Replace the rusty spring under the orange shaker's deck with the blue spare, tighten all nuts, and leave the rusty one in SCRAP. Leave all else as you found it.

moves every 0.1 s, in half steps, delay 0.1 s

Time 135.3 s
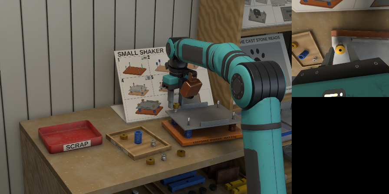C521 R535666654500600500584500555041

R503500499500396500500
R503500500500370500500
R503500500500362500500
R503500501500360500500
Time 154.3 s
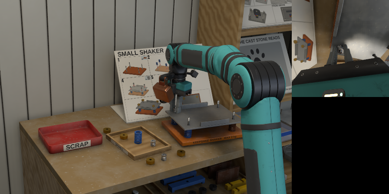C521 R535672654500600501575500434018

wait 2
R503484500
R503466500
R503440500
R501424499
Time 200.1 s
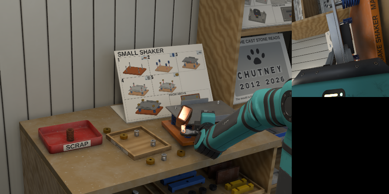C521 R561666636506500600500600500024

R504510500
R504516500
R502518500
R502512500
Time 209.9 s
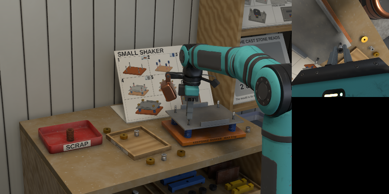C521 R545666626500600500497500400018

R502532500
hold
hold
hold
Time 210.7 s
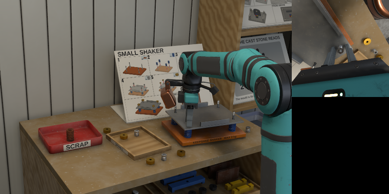C521 R545672626500600500497500400032

R504498500
R504482500
R504462500
R502430498
R498412492
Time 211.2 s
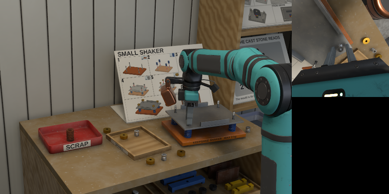C521 R545668626500600500497500400032

R483434469
R464478441500502500500
R445532412
R434564394
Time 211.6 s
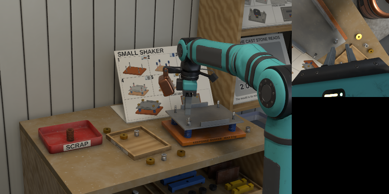C521 R541659620500600500496500400032

R429580385500502502500
R429584385
R433584391
R441580405
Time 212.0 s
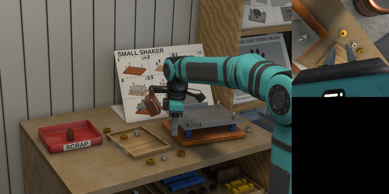C521 R529672601500600501495501400032

R461566434
R480546465
R495524488
hold
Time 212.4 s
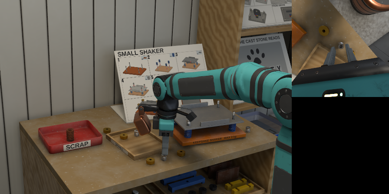C521 R522683591500600501495501400032

hold
hold
R500514502
R500528502
R500536500
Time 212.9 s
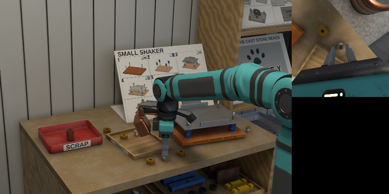C521 R522684590500600500495500400032

R502530500
R504518500
R504508500500500500468
hold
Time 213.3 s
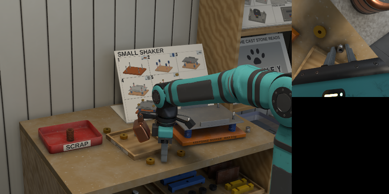C521 R522689591500600500495500400032

R502500500
hold
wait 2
R504486500
R510472503
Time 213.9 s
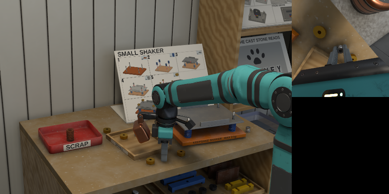C521 R522689591500600500495500400018

R539452516
R572442533
R609436549
R629436560500502500500
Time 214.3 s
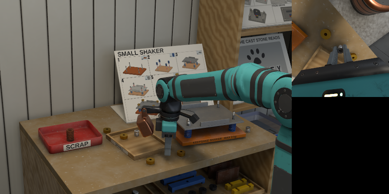C521 R527683593500600500495500400018

R643440565
R646442569
R642446576
R635450586
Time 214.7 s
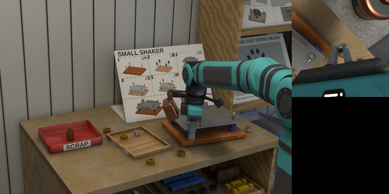C521 R549672603499600500494500400018

R624460603
R617468617
R611472628
R608476628
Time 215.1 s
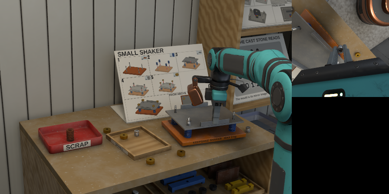C521 R570664619499600500494500400018

R597482617
R582492597
R554506565
R528516534
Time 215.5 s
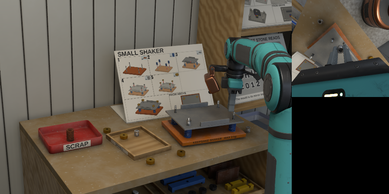C521 R586661639499600500494500400018

hold
hold
hold
hold
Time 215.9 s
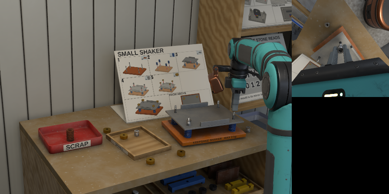C521 R590662643500600500494500400018

R504506500
R504508500
R504516500
R502522500
R502536500
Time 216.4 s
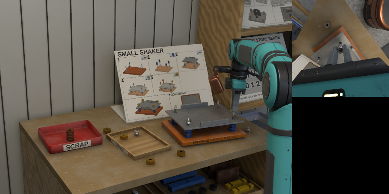C521 R590663643500600500494500400018

R502546500
R502544500
R502532500
R502516500
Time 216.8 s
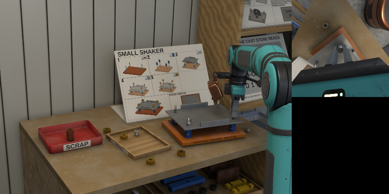C521 R590670643500600500494500400018

hold
R504504500
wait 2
R504504500500502500514
hold
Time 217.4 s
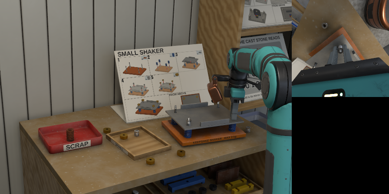C521 R590672643500600500494500400018

hold
R502500500
R502490500
R502474500
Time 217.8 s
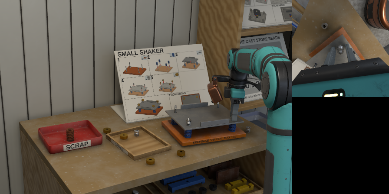C521 R590672643500600500493500400032

R508454499500506500500
R516440499500518500500
R534444498500546500500
R558464494500580500500
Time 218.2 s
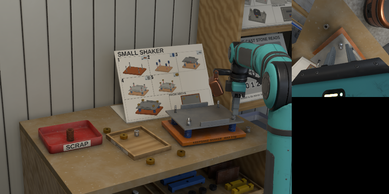C521 R591664643500600500488500401032

R576486492500606500500
R584502494500620500500
R574524506500616500500
R553556528500602500500
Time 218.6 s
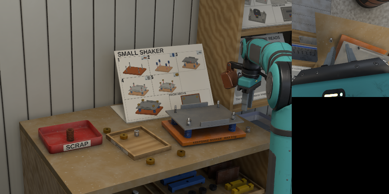C521 R603661642500600500434500425032

R531590549500584500500
R515610559500566500500
R507602551500546500500
R502576531500526500500
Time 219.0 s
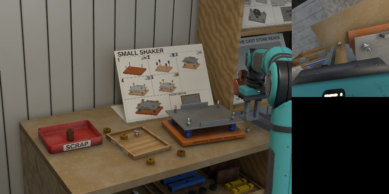C521 R608676650500600500406500466032

R502542513
R501520502
hold
hold
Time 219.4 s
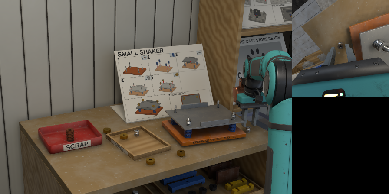C521 R608683652500600500404500473032

hold
R502514499
R502528499
R502536499
R504532501
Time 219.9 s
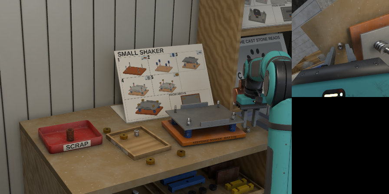C521 R608685652500600500404500473032

hold
R502508501500500500468
hold
R502502499
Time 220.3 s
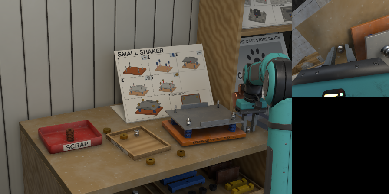C521 R608689652500600500404500473019

hold
hold
R502502501
hold
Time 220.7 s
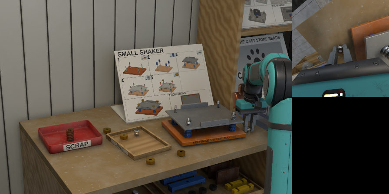C521 R608689652500600500404500473018

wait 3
R502504501
hold
hold
R502490501
R499472502
R489436509
R474406518500502500500
R451386534
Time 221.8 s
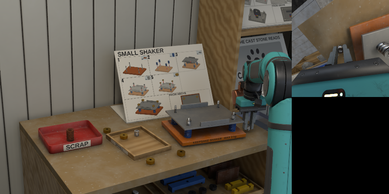C521 R607685653500600500404500473018

R433388546
R408408562500502500500
R393434572
R391462572499502502500
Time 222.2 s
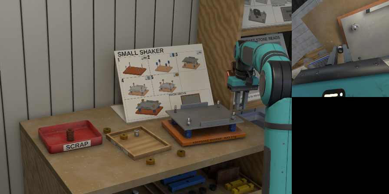C521 R597666660501600500403501474018

R407480562499502502500
R442498539
R472510520
R494514507
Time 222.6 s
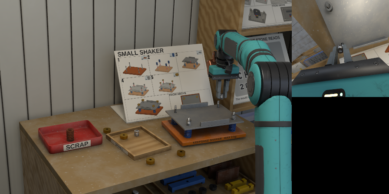C521 R580661670501600499403500475018

hold
R502504500
hold
hold
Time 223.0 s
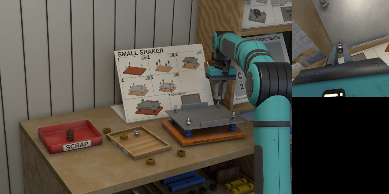C521 R579663671500600500403500475018

hold
R504504501
R504506501
R504512499
R504520499
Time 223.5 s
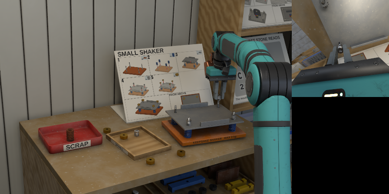C521 R579663671500600500403500475018

R504536499
R502548500
R502546500
R502532500
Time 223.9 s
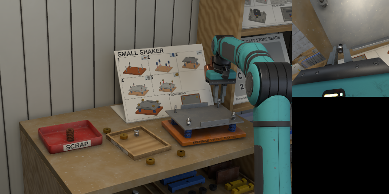C521 R579668671500600500403500475018

hold
hold
hold
R502504500500500500514
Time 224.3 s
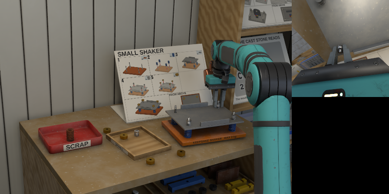C521 R579672671500600500403500475018

hold
hold
hold
R504490499
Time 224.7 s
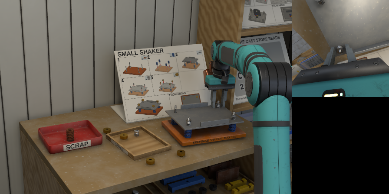C521 R579672671500600500403500475032

R504474499
R500446498
R495418497502496500500
R473416483500490500500
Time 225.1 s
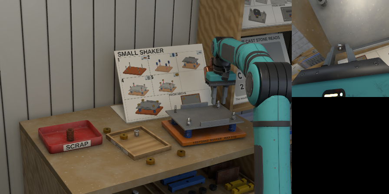C521 R579667671500600500403500475032

R444440463500486500500
R411480440500486500500
R388514422499486502500
R373530419499488502500
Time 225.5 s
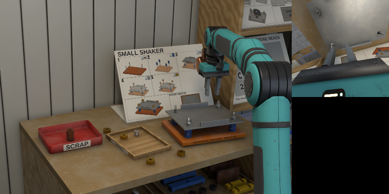C521 R568658665501600500405501468032

R366538424
R361540432
R357540437
R356540440499504502500
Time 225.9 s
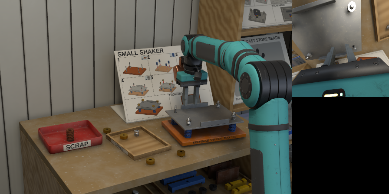C521 R545664652500600500407500464032

R355542442499506502500
R355544442499508502500
R356548445499508502500
R362548446499508502500
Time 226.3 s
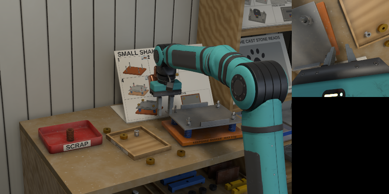C521 R520671642500600500406500467032

R373550450499508502500
R403548462499508502500
R442542477
R476530490
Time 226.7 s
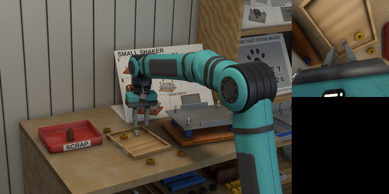C521 R500679634500600500404500471032

hold
hold
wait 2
R504500501
hold
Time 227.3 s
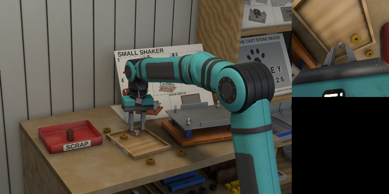C521 R498682633500600500404500472032

R504498501
R504498501
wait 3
R502514501
R502526499
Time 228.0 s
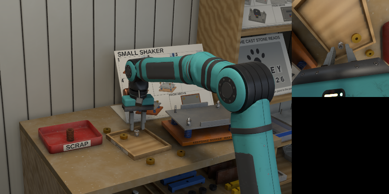C521 R498682633500600500404500472032

R501534498
R502530499
R502518501
R502510501500500500468
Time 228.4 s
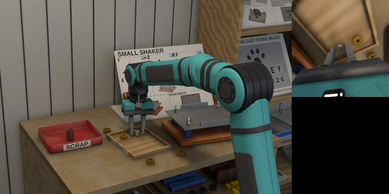C521 R498686633500600500404500472032

R502502501
hold
hold
hold
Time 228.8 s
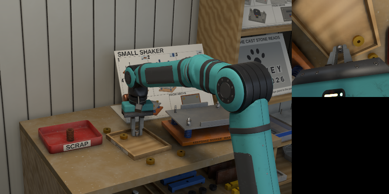C521 R498688633500600500404500472017

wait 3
R502500499
hold
hold
R504486501
R509468505
R532442518
R559422532502498501500
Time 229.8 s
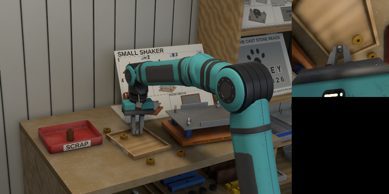C521 R498685633500600500404500472017

R589408551
R611406562500496500500
R625414571
R630428573499496498500
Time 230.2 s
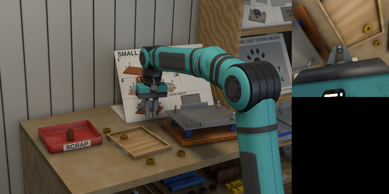C521 R512670642499600500404499470017

R621448569
R605468558501498498500
R569492539
R538506519
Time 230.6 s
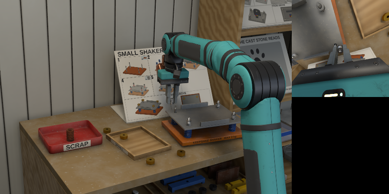C521 R532661653500600500405500469017

R513512506
hold
hold
hold
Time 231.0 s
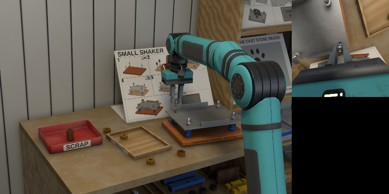C521 R535662654500600500405500469017

hold
R503504499
R502506501
R502514501
R502520501
R502536501499498502500
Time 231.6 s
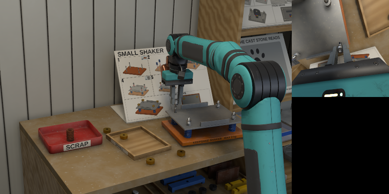C521 R535663654500600500405500469017

R502546501
R502544501
R502532501
R503514499
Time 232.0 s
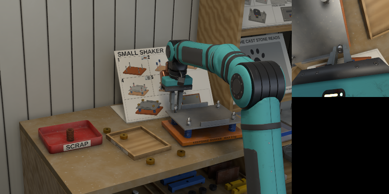C521 R534670655500600500405500468017

hold
hold
hold
R504502501500500500515
